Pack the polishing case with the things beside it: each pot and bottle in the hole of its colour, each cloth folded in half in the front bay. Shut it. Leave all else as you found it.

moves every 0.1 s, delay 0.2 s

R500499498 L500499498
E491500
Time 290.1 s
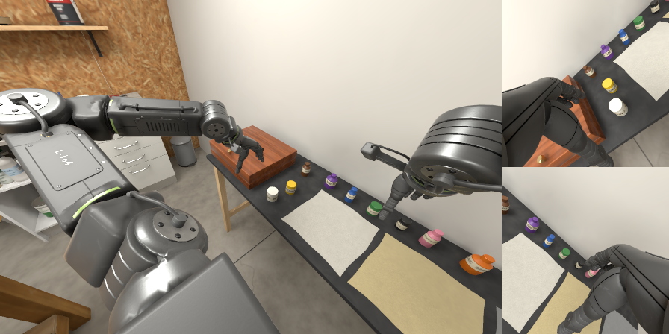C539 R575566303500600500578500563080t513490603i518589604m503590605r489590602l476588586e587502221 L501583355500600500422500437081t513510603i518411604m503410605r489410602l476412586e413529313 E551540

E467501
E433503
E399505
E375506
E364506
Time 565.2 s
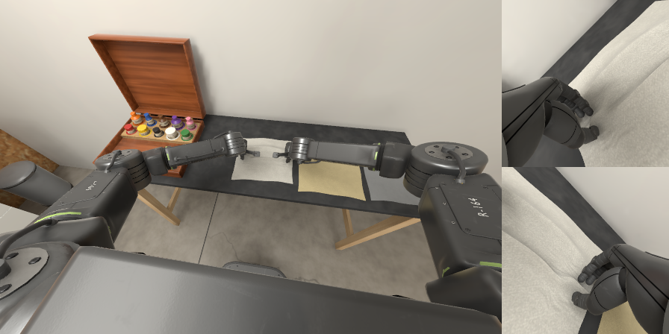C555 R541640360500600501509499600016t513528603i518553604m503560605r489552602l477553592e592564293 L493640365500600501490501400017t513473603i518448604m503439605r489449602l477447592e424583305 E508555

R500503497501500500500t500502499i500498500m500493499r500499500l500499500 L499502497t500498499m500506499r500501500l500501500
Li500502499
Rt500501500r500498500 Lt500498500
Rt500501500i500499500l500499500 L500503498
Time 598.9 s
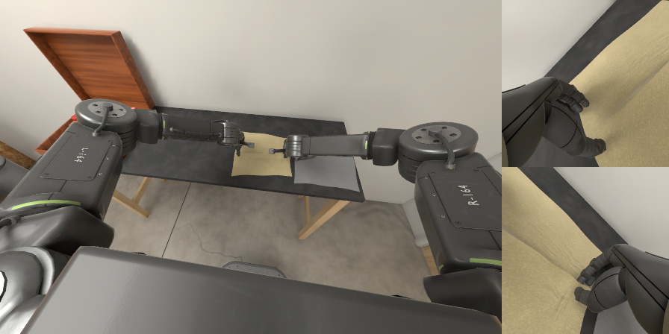C555 R540640364501600503515497599006t514534602i518548604m504557605r489548602l476550592e586557298 L490637371500600499484499401051t513492604i518429605m503429605r489429602l477427592e427557315 E508555

hold
hold
Rt500503499i500498499m500494499r500499500l500499500
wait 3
Rt501509496i499495498m500492498
Rt502518491i499490496m500490497
Rt502519491i499489496
Rm500492498
Rt502518491r500499500l501499500
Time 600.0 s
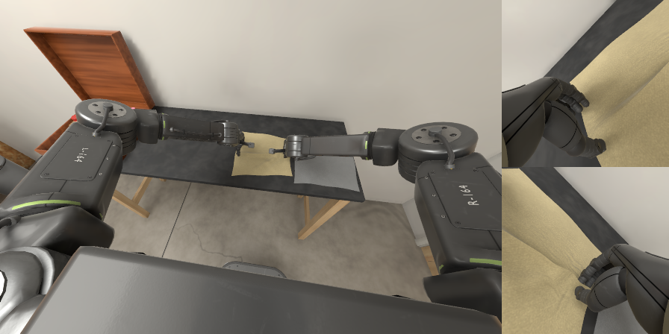C555 R540640364501600503515497599002t514535601i517547604m503554604r489547602l476549592e586557298 L490637371500600499484499401051t513492604i518429605m503429605r489429602l477427592e428557315 E508555

R501502498t502518491i500487495m501492498l501498500
Rt502519491m501491498r500498500
Rt502519490
Ri498487494m500491497l500499500
Rt502520490i497486494r500499500l500499500
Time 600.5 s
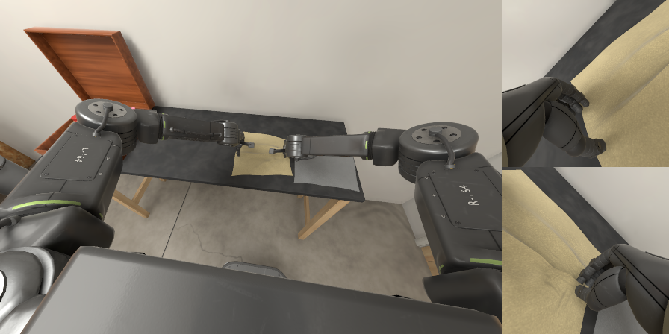C555 R540640364501600503515497599001t514536602i519547605m504552605r489545602l477547592e586557298 L490637371500600499484499401051t513492604i518429605m503429605r489429602l477427592e428557315 E508555

hold
hold
Rm500491497r500499500l500499500
Ri502485494
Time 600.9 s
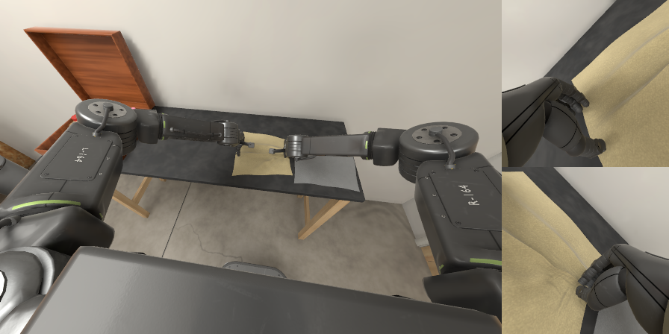C555 R540640364500600503515497599000t512536602i515547605m503551605r489544602l477546592e586557298 L490637371500600499484499401051t513492604i518429605m503429605r489429602l477427592e428557315 E508555

hold
Rt504521490
Rt503521489i500485494l500499500
Rr500499500
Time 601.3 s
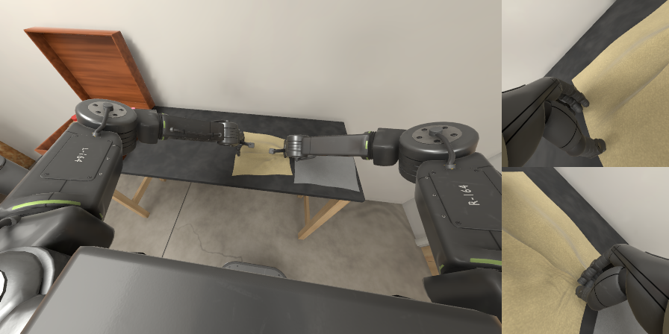C555 R540640364501600503515497599000t513536602i516547605m503550605r489543602l477545592e586557298 L490637371500600499484499401051t513492604i518429605m503429605r489429602l477427592e428557315 E508555

Ri501484494
Rt504521489i502484493 L502500499
Rt504522489m501491497 L503500499
Ri499484493l500499500 L505501500
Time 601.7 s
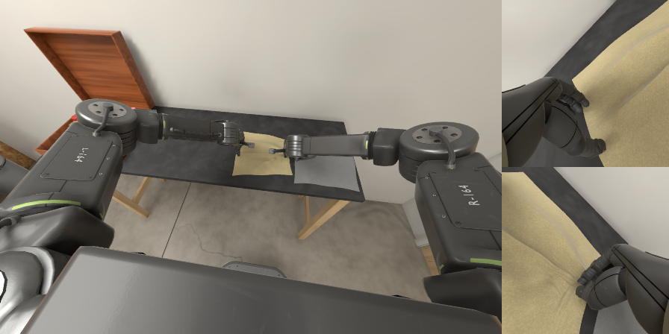C555 R540639364501600503515497599000t514536602i518547605m503550605r489543602l477544592e586557298 L490637371500600499484499401051t513492604i518429605m503429605r489429602l477427592e428557315 E508555

L506502500
L507502500
Ri502483493r500499500 L507502500500499500500
Rm500491496 L506502500
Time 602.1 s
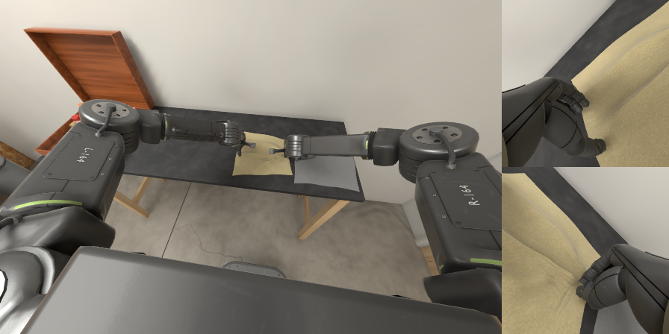C555 R540639364500600503515497599000t512537602i515548605m503549605r489543602l477544592e586557298 L491637372500600499484499401051t513492604i518429605m503429605r489429602l477427592e429558316 E508555

hold
R501503499
hold
hold
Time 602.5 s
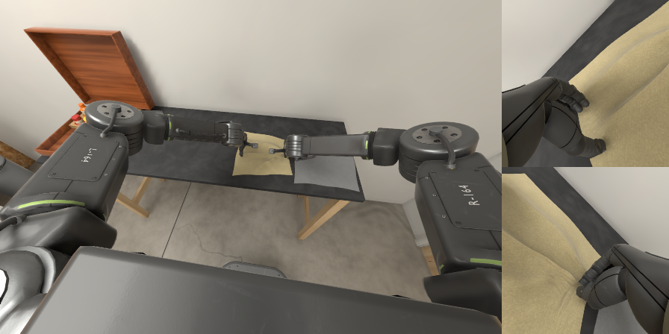C555 R540639364500600503515497599000t512537602i514548605m503549605r489542602l477543592e586557298 L493638372500600499485499401051t513492604i518429605m503429605r489429602l477427592e431558316 E508555

hold
L501501499
L501502499
L500503499
L500504499
L500504499
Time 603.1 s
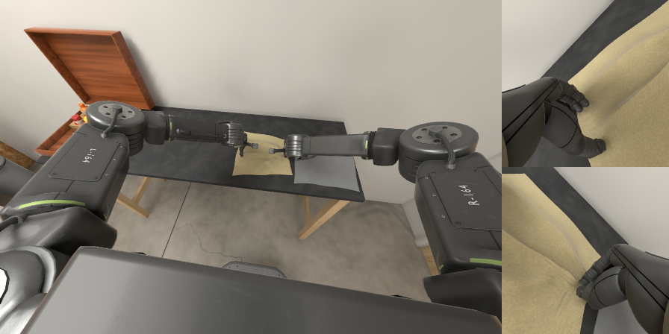C555 R540639364500600503515497599000t512536602i514547605m503549605r489542602l477543592e586557298 L493639372500600499485499401051t513492604i518429605m503429605r489429602l477427592e431559316 E508555

L501504500
L501504499
hold
L500503499
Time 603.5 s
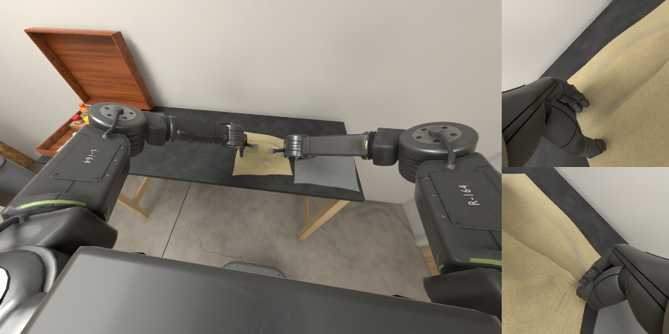C555 R540640364500600503515497599000t512537602i514548605m503549605r489542602l477543592e586557298 L493640372500600500485500401050t513492604i518430605m503429605r489429602l477427592e431560316 E508555

hold
Lm500500501
hold
Lm500499501
Li500499500
hold
Lt500499501i500498501
Lm501499502
hold
Lt500496500i500503500m500503501r500504500l500505500
L501503499t500491500i500509500m500509500r500509500l500510500
Lt500490499i500509499m500512499r500512500l500511500
Lt500490499i500507499m500503499r500505500l500505500
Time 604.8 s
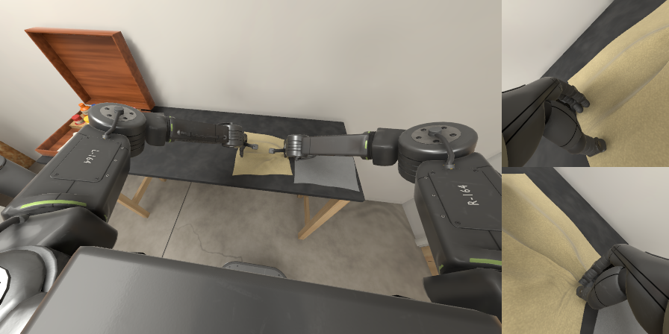C555 R540640364500600503515497599000t512537602i514548605m503549605r489542602l477543592e586557298 L493639372500600500485500401049t513492605i518430606m504430606r489430602l477429592e431560317 E508555

Lt500496499i500506499m500499499r500504500l500503500
Lt500496500i500504500m500498500
L500502498
Lt500499500i500501500
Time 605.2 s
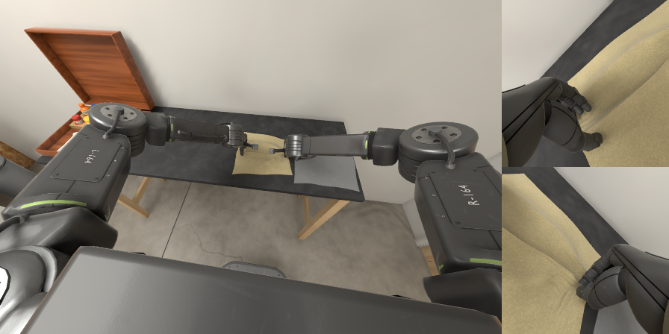C555 R540639364500600503515497599000t512536602i514547605m503549605r489542602l477543592e586557298 L493639372500600500485500401035t512483604i518439605m503433605r489439602l477438592e431560316 E508555

L500503498t500494499i500504499m500503500r500501500l500501500
Lt501490498i500507499m500504500
Lt501489498i500508499
Lt501492498m500505499r500501500l500501500
Lt500495499i500503500m500506500r500502500l500502500
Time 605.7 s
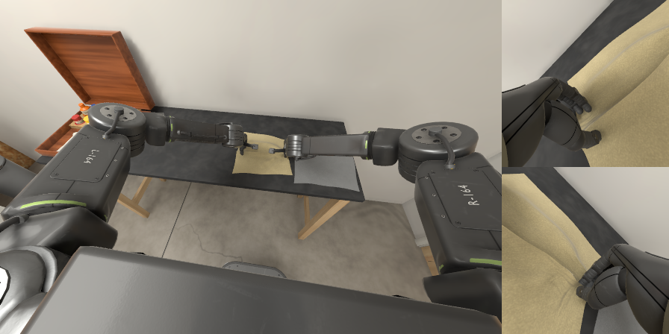C555 R539639364500600503515497599000t512536602i514547605m503549605r489542602l477543592e586557298 L493639372500600500485500401029t513479604i518441605m503433605r489442602l476440592e431560316 E508555

Lt500497499i500503499r500503500l500503500
L500503498m500506500
Lt500498500m500507500
hold
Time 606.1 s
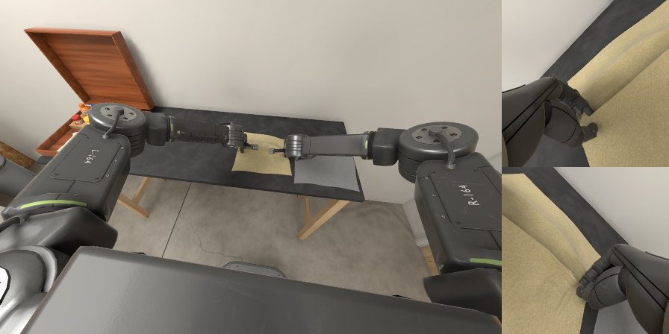C555 R539639364500600503515497599000t512536602i514547605m503549605r489542602l477543592e586557298 L493639372500600500485500401017t513470602i518448604m503433605r489444602l476442592e431560316 E508555

Lr500501500
Ll501501500
Lt500502501i500500501r500501500
Lt500504501i500499501m500506499r500501500l500501500
Lt499504501i500498501l500501500
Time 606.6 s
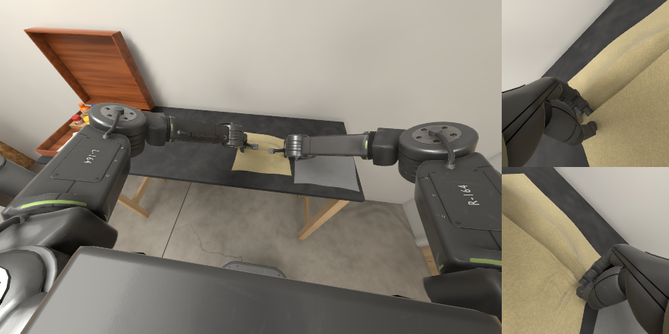C555 R539639364500600503515497599000t512536602i514547605m503549605r489542602l477543592e586557298 L493639372500600500485500401015t514469602i518449604m503434605r489446602l477444592e431560316 E508555

Lt499504501m500505500r500501500l500501500
Ll500501500
Lt500503500
Lt500502500i500499500
hold
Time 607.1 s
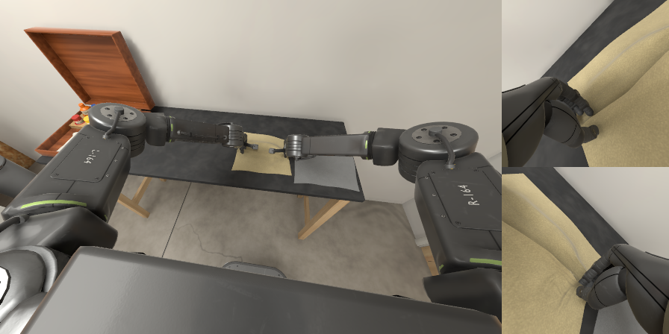C555 R539639364500600503515497599000t512536602i514547605m503549605r489542602l477543592e586557298 L493639372500600500485500401021t513474604i518447605m503434605r489447602l477445592e431560316 E508555

hold
Lt500496500i500502500m500506500
L500503497500500500500t501492498i500504499m500507499
Lt501492498i500504499
L500504497500500499500
L500503498500500499500
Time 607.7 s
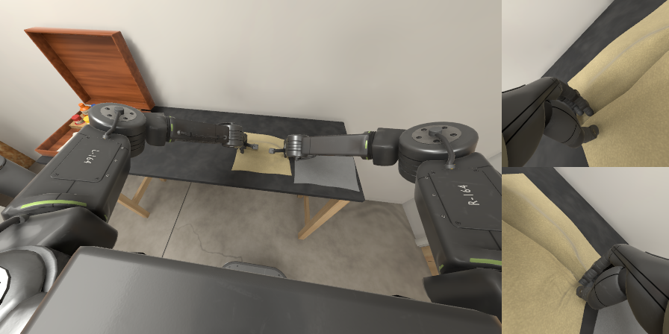C555 R539639364500600503515497599000t512536602i514547605m503549605r489542602l477543592e586557298 L493639372500600501485501401018t513472603i518448605m503435605r489447602l477445592e431560316 E508555

L500503498501500499500i500501500l500501500
Lt500499500m501506500r500501500
hold
L500503497t500499500i500501500
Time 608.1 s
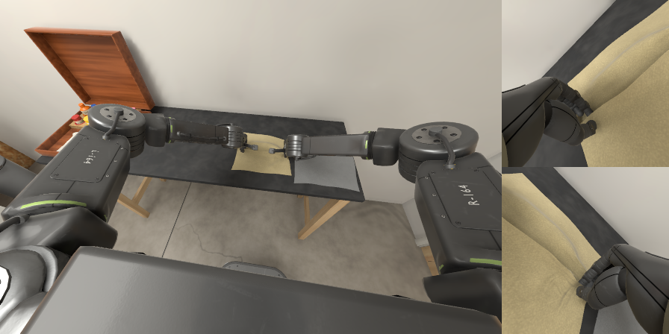C555 R539639364500600503515497599000t512536602i514547605m503549605r489542602l477543592e586557298 L493640372501600502485502401011t514467602i518450604m503437605r489447602l477445592e431560316 E508555

L500504497t500499500r500501500l500501500
Li500501500m500506499
Lt500499500
Lm500507499
Li500501500r500501500
L500503497t500498499
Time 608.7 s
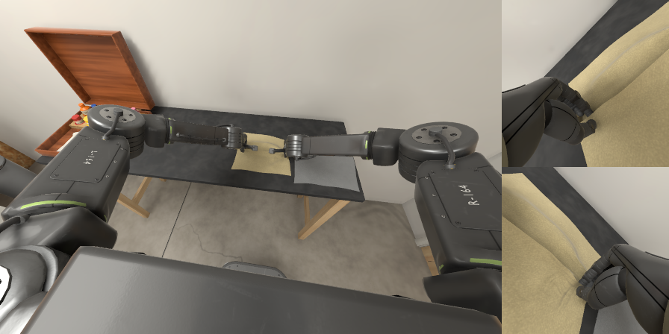C555 R539639364500600503515497599000t512536602i514547605m503549605r489542602l477543592e586557298 L493640372501600503485503401009t514466602i518452604m503437605r489449602l477447592e430561316 E508555

Ll500501500
Li500501499
L500503498
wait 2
Lt500495498i499504499m501508499
Lt501486494i499508497m501510498
Lt502483491i499510496m501511497
hold
Lt502484492i500512496m500506499r500501500l500501500
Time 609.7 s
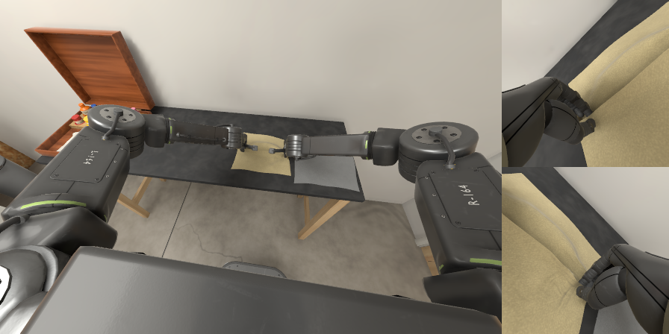C555 R540639364500600503515497599000t512536602i514547605m503549605r489542602l477543592e586557298 L493640372501600503485503401005t514464601i517452604m503441604r489449602l476448592e430561316 E508555

Lt502484492r500502500
Lm500503500l500501500
Lt502483492i500514495m500504500r500502500l501502500
L500502499t502482491m500504499r500502500
Lt502482491l500502500
Lt502481490i498515494m500504498r500502500l500502500
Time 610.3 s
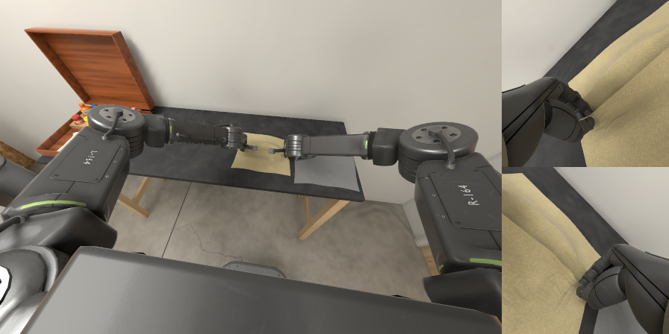C555 R540640364500600503515497599000t512536602i514548605m503549605r489542602l477543592e586557298 L493640372501600502485503401000t514462601i518452604m504449604r489452602l477450592e430561316 E508555

Lm500504499
hold
Li500516494m500504499
Lr500501500l500501500
R501502499 L499502499t503480490
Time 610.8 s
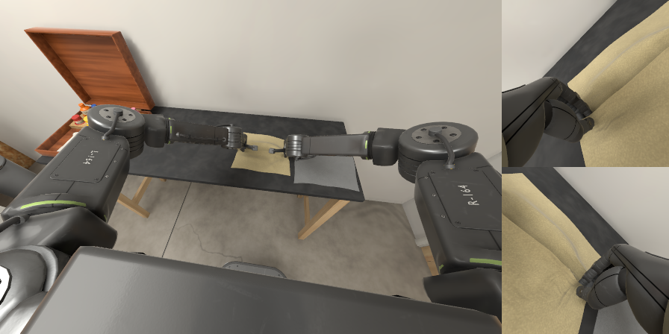C555 R539639364500600503515497599000t512537602i514548605m503549605r489542602l477543592e586557298 L493640372501600502485503401000t513462601i516452605m503450604r489454602l477452592e430561316 E508555

R501501499 L500501499i500516493m500504498r500501500
R501498499 L500498499m500505498r500501500l500501500
R501495499 L500495499i498517493
R501491498 L501491499t502480489r500501500
